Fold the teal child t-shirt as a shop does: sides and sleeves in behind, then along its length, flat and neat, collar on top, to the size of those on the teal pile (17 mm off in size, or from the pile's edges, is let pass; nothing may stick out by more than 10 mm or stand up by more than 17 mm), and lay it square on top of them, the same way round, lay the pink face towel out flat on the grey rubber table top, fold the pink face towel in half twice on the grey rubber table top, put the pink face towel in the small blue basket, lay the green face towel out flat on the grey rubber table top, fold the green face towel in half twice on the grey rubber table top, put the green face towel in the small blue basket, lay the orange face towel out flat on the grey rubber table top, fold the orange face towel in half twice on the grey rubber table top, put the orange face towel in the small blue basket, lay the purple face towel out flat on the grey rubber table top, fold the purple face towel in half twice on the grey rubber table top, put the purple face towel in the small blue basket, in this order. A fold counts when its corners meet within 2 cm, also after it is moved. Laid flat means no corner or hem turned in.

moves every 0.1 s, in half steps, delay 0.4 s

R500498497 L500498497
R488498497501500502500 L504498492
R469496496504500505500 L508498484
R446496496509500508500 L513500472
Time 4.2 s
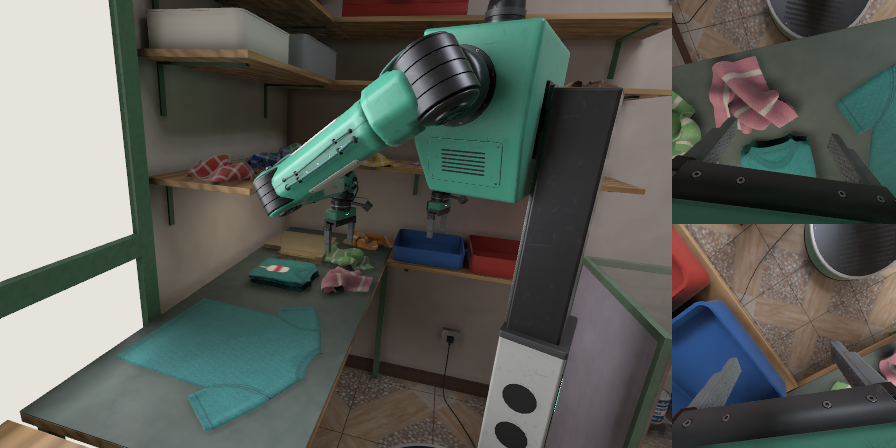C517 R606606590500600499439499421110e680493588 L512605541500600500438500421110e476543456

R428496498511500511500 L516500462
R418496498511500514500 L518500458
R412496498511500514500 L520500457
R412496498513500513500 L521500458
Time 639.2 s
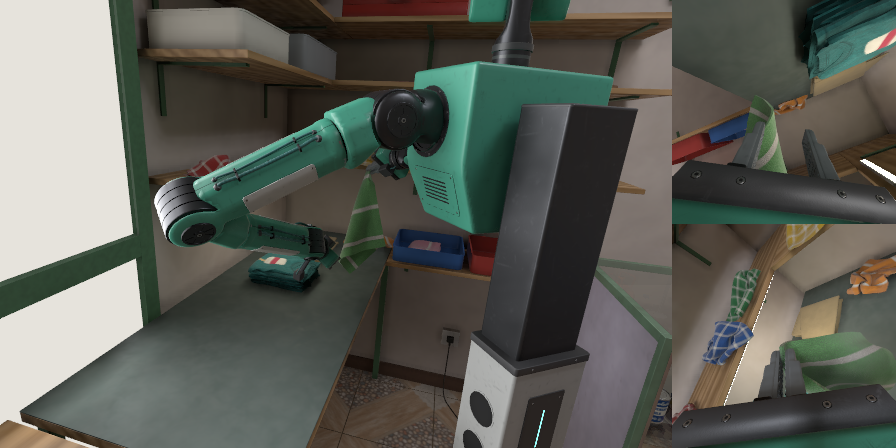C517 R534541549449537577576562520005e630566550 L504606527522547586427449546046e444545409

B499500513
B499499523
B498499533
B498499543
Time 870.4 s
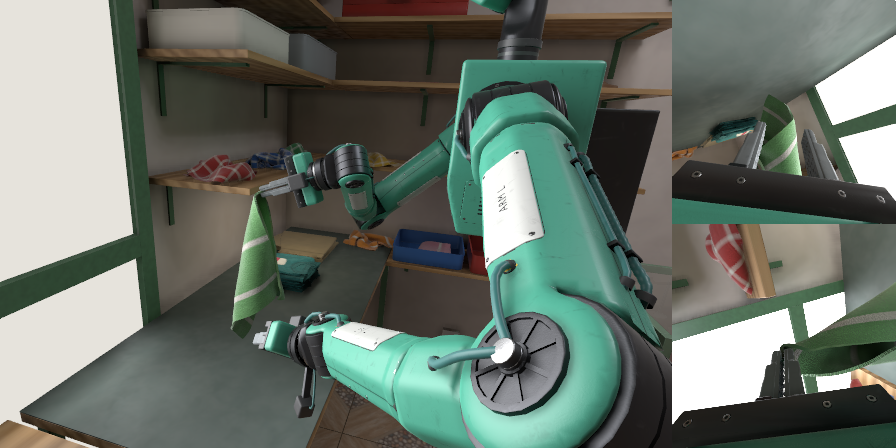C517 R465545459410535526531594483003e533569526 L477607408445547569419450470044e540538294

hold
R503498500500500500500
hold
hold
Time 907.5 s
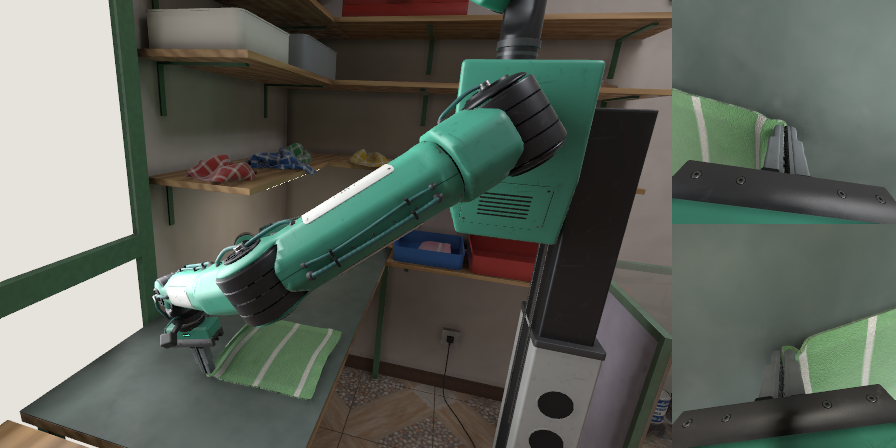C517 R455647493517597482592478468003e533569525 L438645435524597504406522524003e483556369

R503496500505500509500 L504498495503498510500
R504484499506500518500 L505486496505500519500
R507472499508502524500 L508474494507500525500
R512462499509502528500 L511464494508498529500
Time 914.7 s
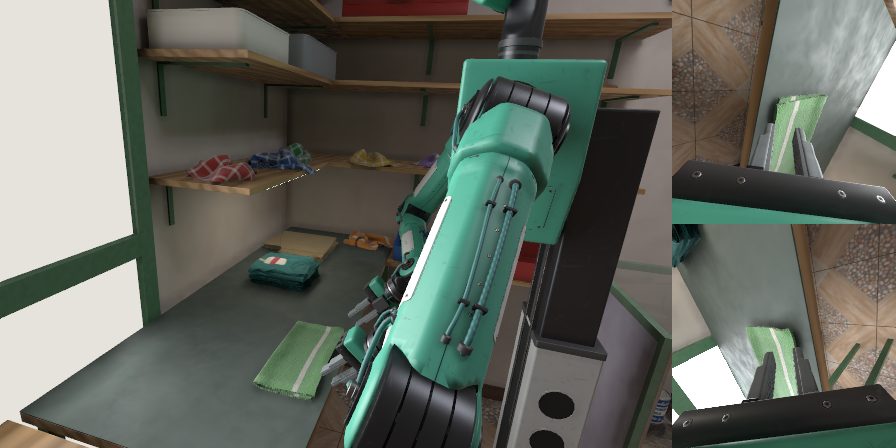C517 R524634476430570513566570473022e574578559 L506633418435571527430430513022e524564318

hold
R495492496495504496503 L497492500495504496500
R488482491491510492506 L493482501489510493505
R483474488487514487500 L486474501484516489500
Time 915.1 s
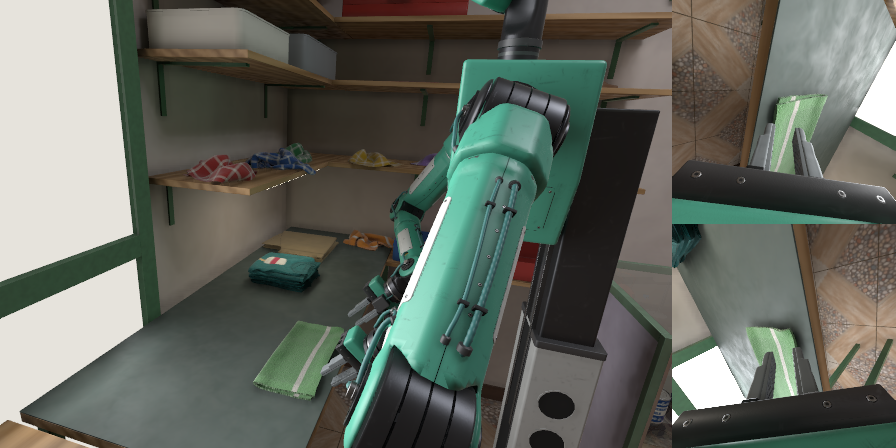C517 R524634476430571513566570473022e571577560 L506633418435571527430430513022e524564318

R479470483484514482503 L483472501482520486506
R478468482482516481500 L481470502481520485500
R478472479482516481504 L481472502479520486503
R482476476482516481500 L480478500479520486500
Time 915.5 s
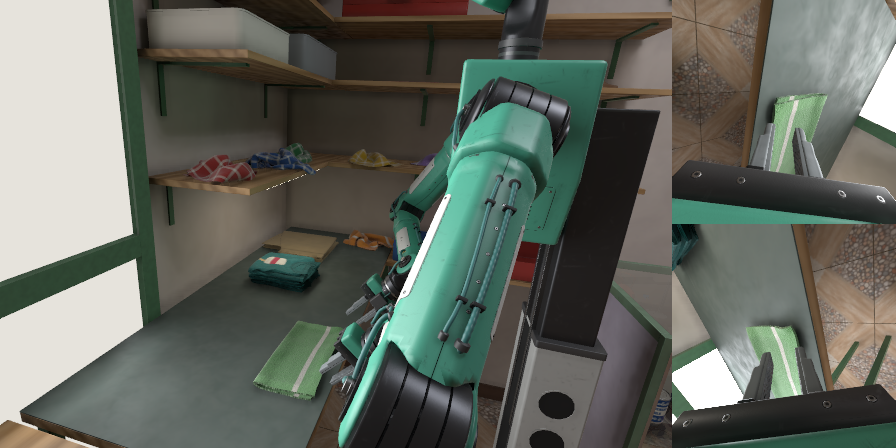C517 R523633475432572513567568470028e570577559 L506632418437573527429432517022e522562317

R483482475484518482500e478504479 L480484500481520485500
R485490474485520484500 L480490503483522485500
R485496474487522487500 L478496504486524485503
R485500471490524490500 L475498504489528486500
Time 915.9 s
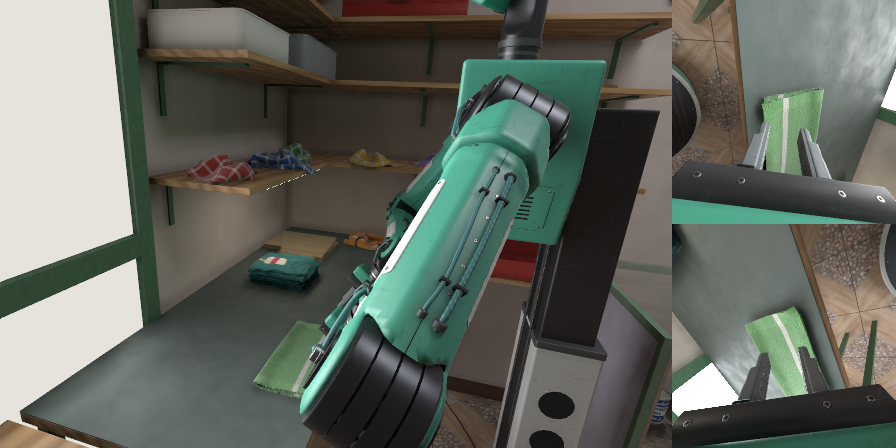C517 R518627471444582511571554455035e567578556 L502626418448582524426443536034e514556317

R487500470491528492503 L474498505493530485500
R487500467491528492500 L472500507496528485500e470464503
R486500465492528493500 L469500506496528485500
R486502465492528493500 L466500506495528486500
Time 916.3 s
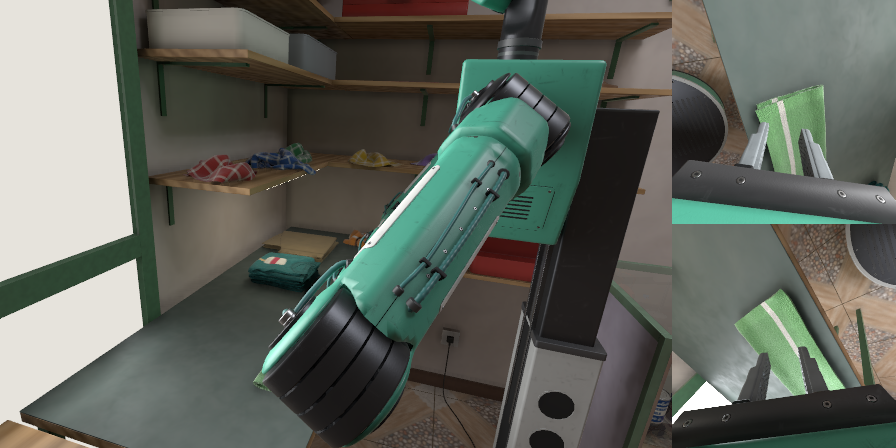C517 R513624465458591507569537437035e563580550 L496624418463591519429459557037e507550319

R487500464492528493500 L468498507495528486500
R489500463491528495500 L471498508496530485500
R488502461491530495500 L471498505496530485503
R486502460492530493500 L471498505496530488500
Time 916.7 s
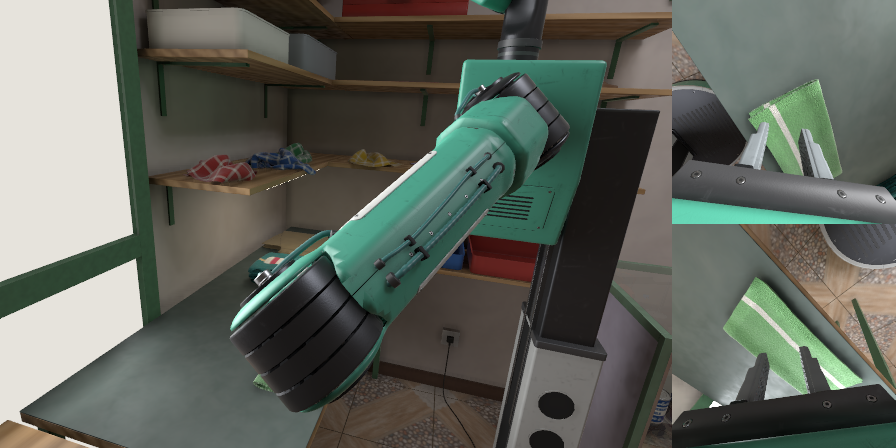C517 R510624458466594509556528422038e561585539 L490624420479595522440470574037e501543320

R489500463492526493500e488504451 L475498507496526488500
R493498478495514496500e467484487 L486498505498516491500
R498498494e449466519
Re442458533
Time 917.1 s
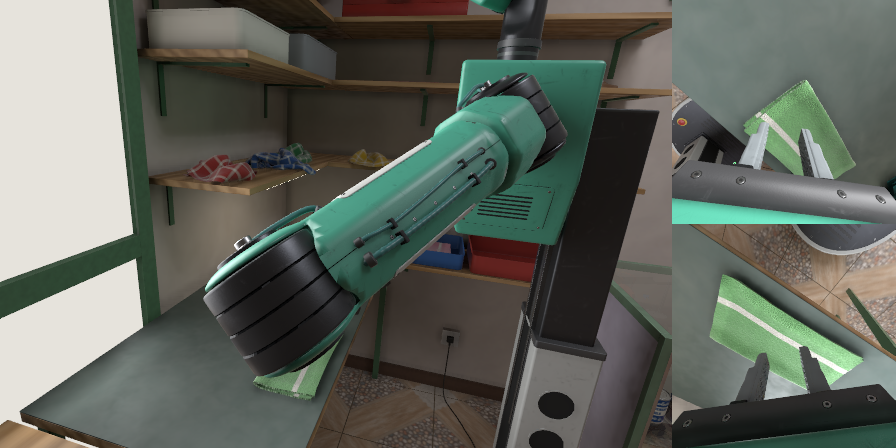C517 R507625450472596510541521411038e561589527 L483624421492597522453477585037e495538323

R502498503e441454531
Re441450525
Re443446521
Re444444519
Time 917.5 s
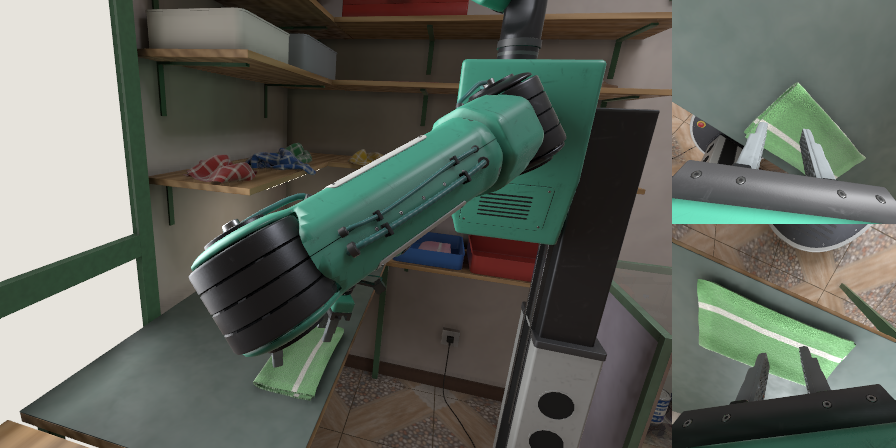C517 R504625444478597510528516405038e554586523 L478624421503598520465482592040e492536326

R499498496497506500503e446448509 L500500500499504498500
R494498479495516496500e461468485 L491500502497516492500
R490500465492524493500e482494464 L484498505495526491500
R489504460495528494500 L482498506497530492500
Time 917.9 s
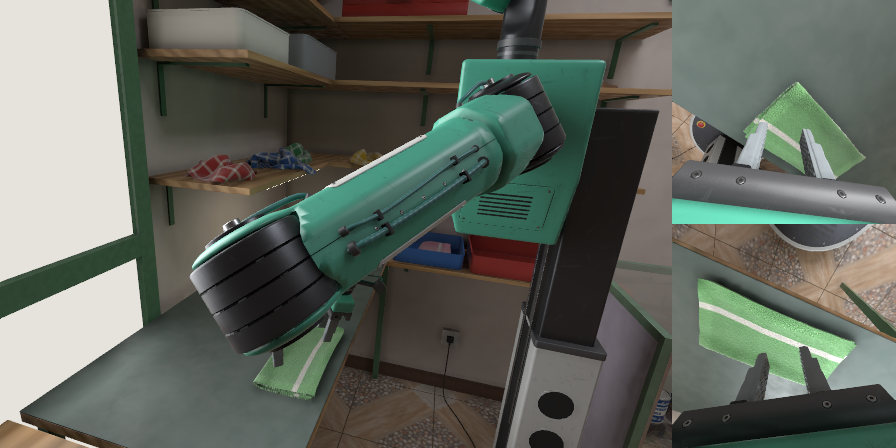C517 R504625444478597510528516405038e542575528 L479624421503598520465482592040e492536326

R488506461498528497500 L483502508499530496500
R488510461500526500500 L487508510499532498500
R488514461503526500500 L489514509500532500500
R488518461503526500500 L489518511500532500500
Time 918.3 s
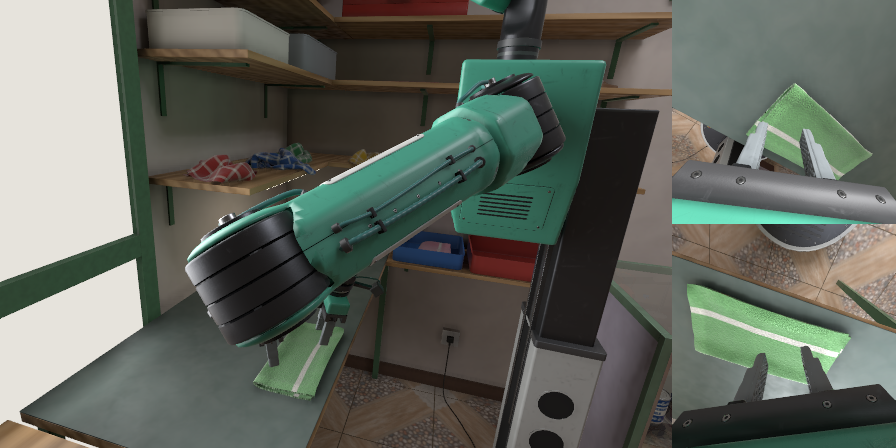C517 R503625440481598509518512402041e533569526 L476624422509598518474485595040e490535328

R489522460501528502500 L490522510500532500500
R488524459501528502500 L491526512500534500500
R488522461501524502500 L495526509498530501500
R492518471501518502500 L497518510498522501500
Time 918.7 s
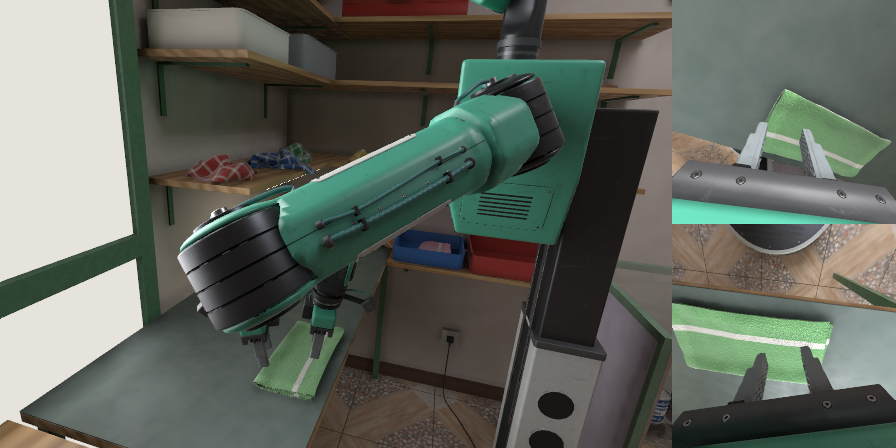C517 R499628431485598513497512401041e534572514 L473626423515598514498486599040e486536333

R498512481501512502500 L501510507501516502500
R499504493500506500500 L501504504
hold
hold
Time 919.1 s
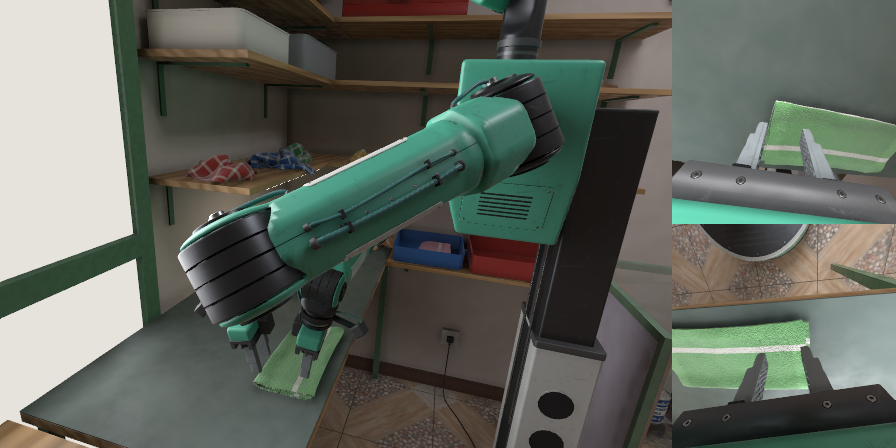C517 R496633422488598517477514404041e535574500 L470632425519598510522486597040e484538340

R504510502 L502510503
R504522502e500500497 L504522502e495508514
R506534501 L506534501
R504540502500500503500 L504542502497500500500
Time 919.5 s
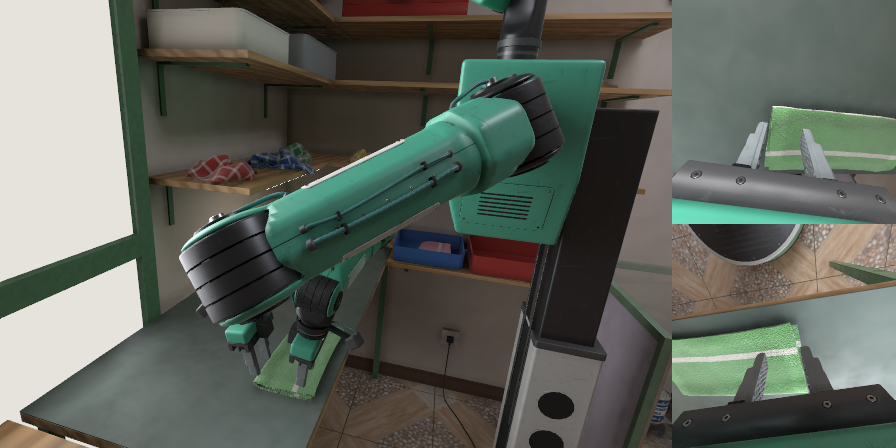C517 R495635419489598518472515405041e536574496 L470634426519598509529486595040e483539342

R506536501 L504536502
R507526502 L504524502
L502510503
R502502503500500500497
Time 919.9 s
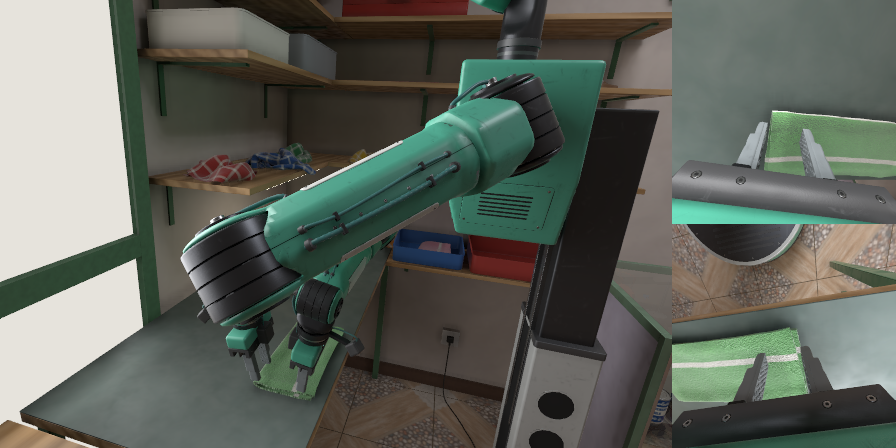C517 R496640419489598518472515405041e536575495 L470639426519598509528486595040e483541343

L503498500
hold
hold
hold
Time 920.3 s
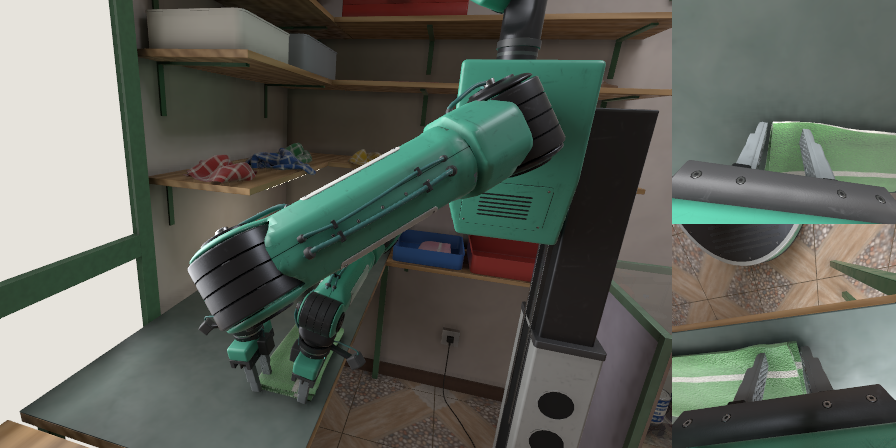C517 R496646419488598518472514405041e538577494 L470645427519598508528487595040e483544346

hold
R501502502500500500503 L503502500
L504504502
L504504502
R501504502500500500497 L503504500
R501504502500500500490 L503506500
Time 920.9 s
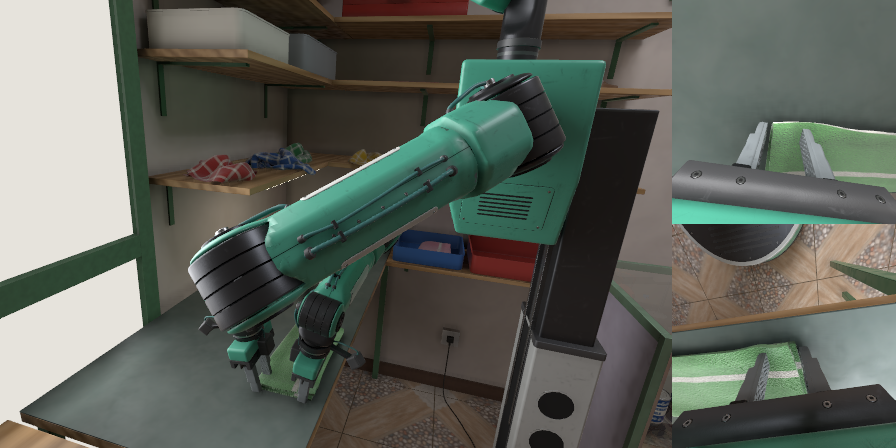C517 R496646419488598518472514405038e538577495 L470645427519598508528487595040e483544346

R501504502500500500505
R501502502500500500509
hold
hold
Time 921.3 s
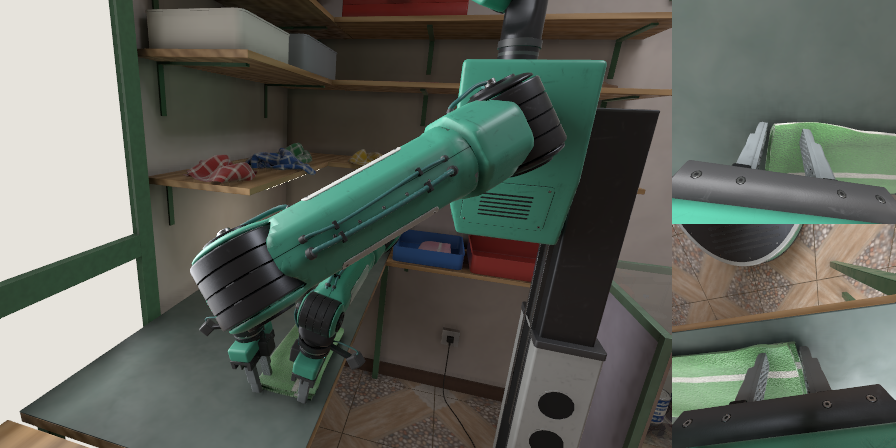C517 R496646419489598518472514405031e538577495 L471645427519598508528487595040e483545346

hold
hold
hold
R501504502501500502494 L502504503504500499494
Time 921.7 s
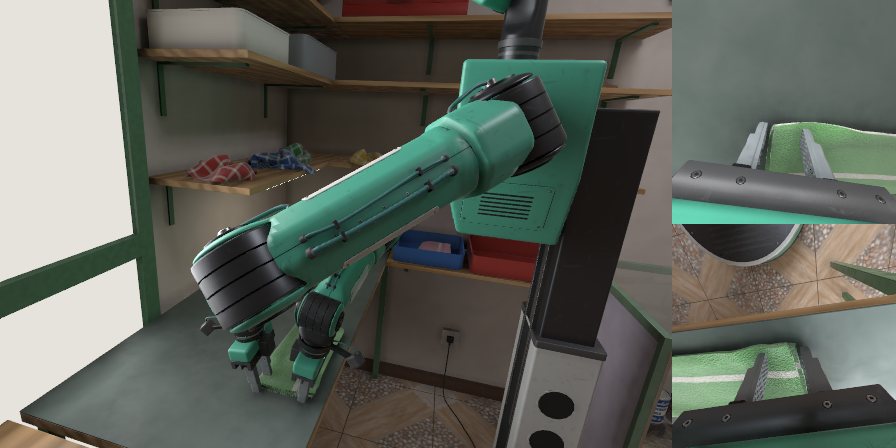C517 R496646419489598518472514405039e538577495 L471645427519598507528487595040e483545347

R502504503503500500500 L504504505
R503502508504500499494 L505504509506500498492
R505502509506500498500 L506504511508500497500
R503502510509500498493 L506502511509500498493
R504502512510500497500 L507502512510500497500
R505502514509500498493 L507500512510500497493
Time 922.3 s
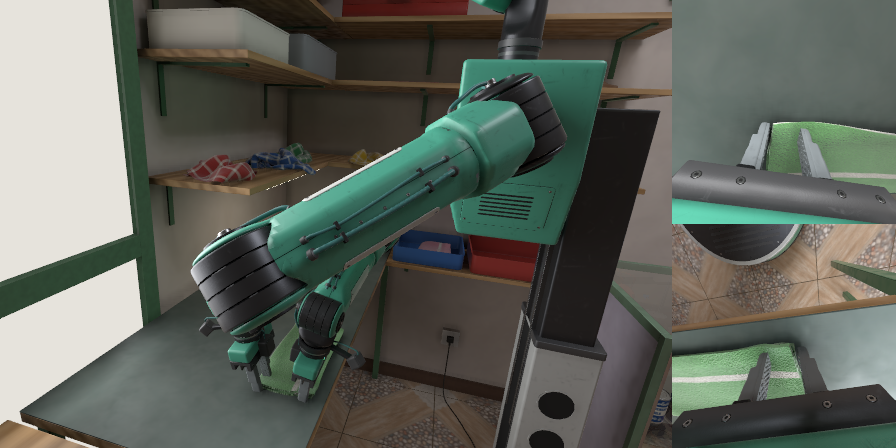C517 R496646419489598519472515405033e538577494 L471645427519598509528486595035e484545346

R505502514509500498500 L505500514509500498500
R505500514506500498493 L504500512506500498493
R504500512 L504500512
R504502512502500499496 L505500509503500500496
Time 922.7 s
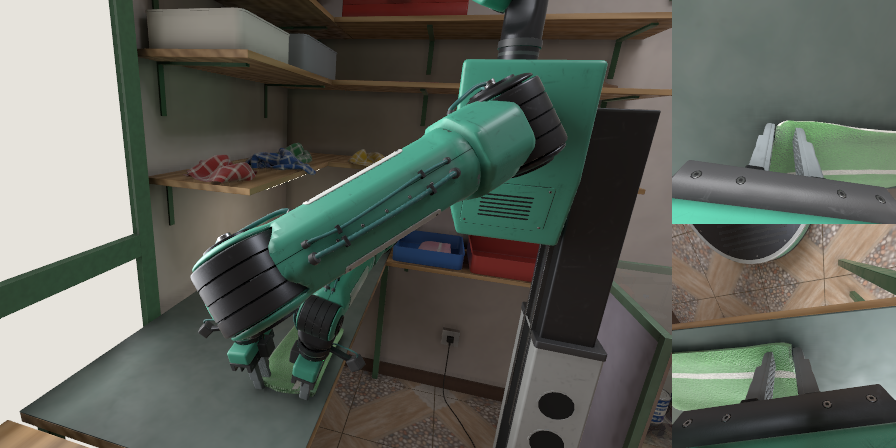C517 R497646420490597523472519406023e538576492 L471645428520597513528482594023e485545345

L505500506
L506504505
R505504506
R505504506502500499497 L505502504500500500497
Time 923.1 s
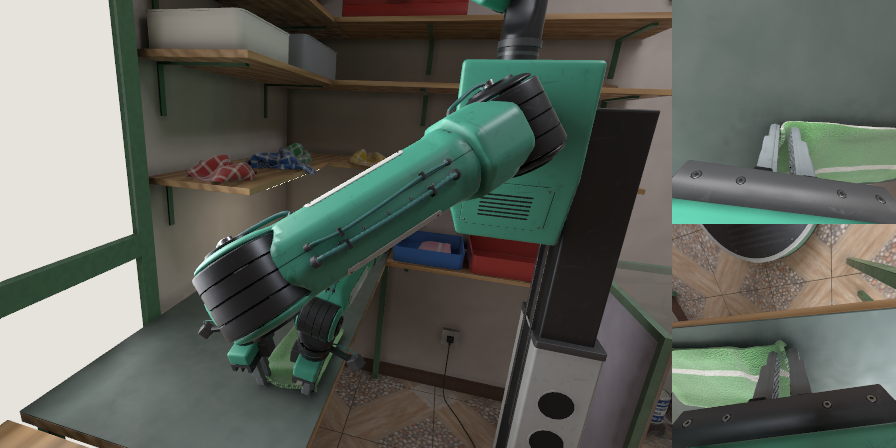C517 R497646422491596527472523407012e538576492 L471645429522596517527477593012e485546345

L505502504500500500504
L506504501499500498504
L504504499
R506504501500500500497
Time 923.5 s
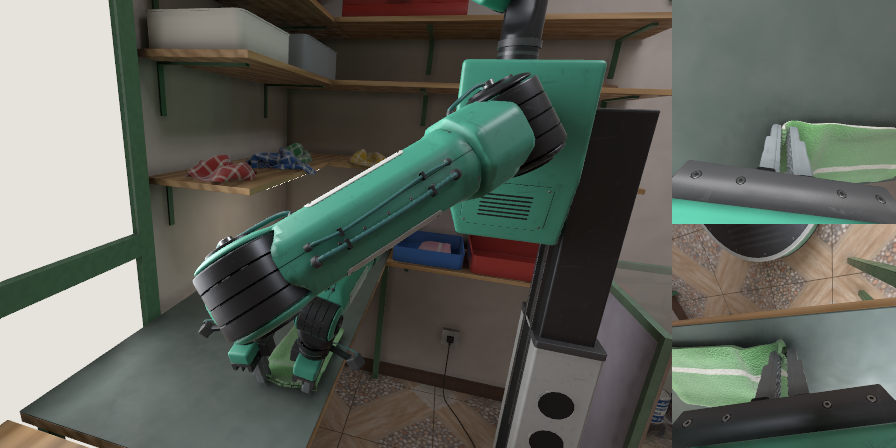C517 R497645422491596527473524407009e538576493 L471645430521596518527476593008e485546344

R507504502499500498504
R506504501499500498504
hold
hold
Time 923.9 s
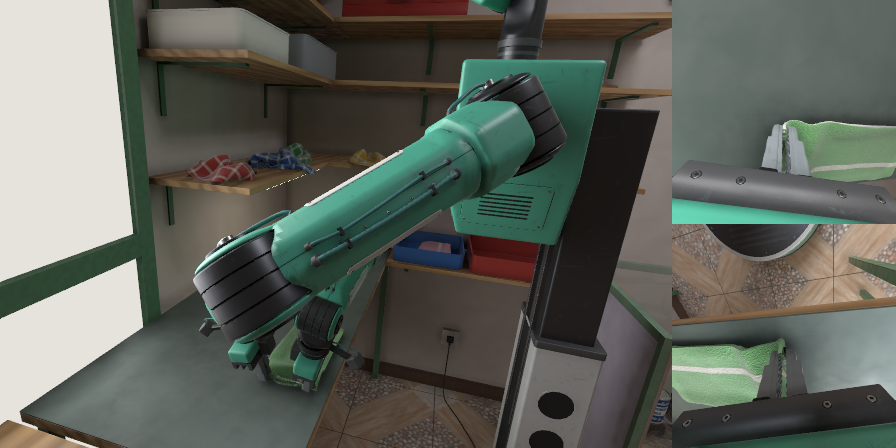C517 R497645423491596528473524407006e538576492 L471645431522596519527476593005e485546344

hold
hold
hold
R507488502493502501500 L504490499492502503500
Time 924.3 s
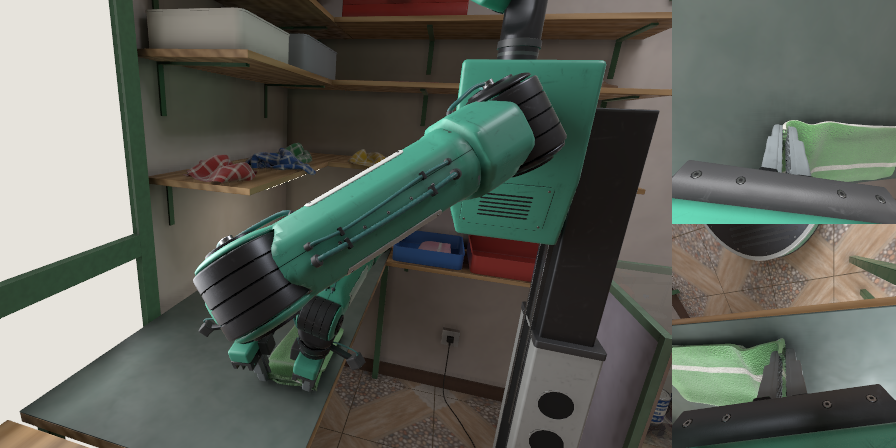C517 R497645423490596528473525407006e538576492 L471645431522596519527475593005e485546344

R506472505484502502500 L505474504485502507500
R506458511477500503500 L504456512478500507504
R506446518474500505500 L505444519475500507500
R510444525475500507500 L510442525473500508500
R512448531475500507500 L513446533473500508500
R513454536475500507500e517502583 L512452539475500507500
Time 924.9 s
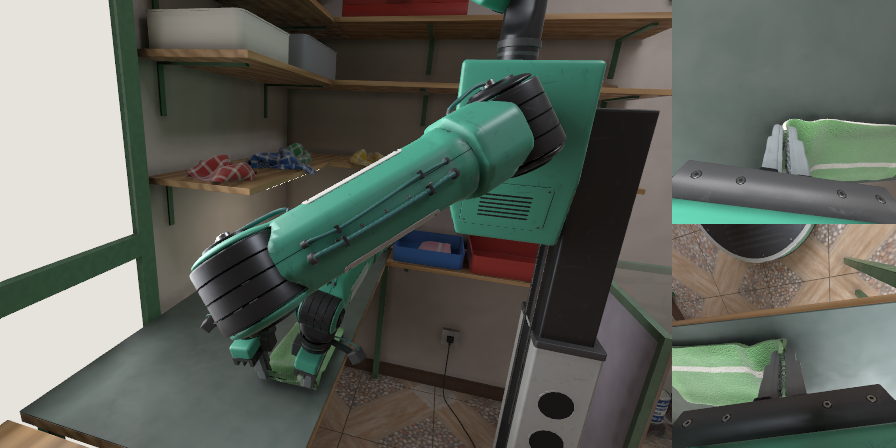C517 R497642423490597523472519406005e538576497 L472642431520597514528481594005e484545345

R515460542475500507500e522500584 L513458543475500507500
R516466546478500507500e530500583 L516464546476500508500
R515470549478500507500 L517468551476502508500
R518476552476500506500 L519474554476502506500
